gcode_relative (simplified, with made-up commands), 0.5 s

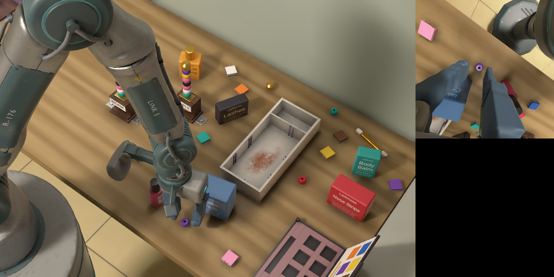R 323 -181 41, 1 0 -100, -35 94 -1, 32. Base. Camera -119 -652 1176, 44 39 -81, 66 -75 0

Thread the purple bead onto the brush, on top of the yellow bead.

G91 G1 X0.4 Y-3.0 Z-23.3
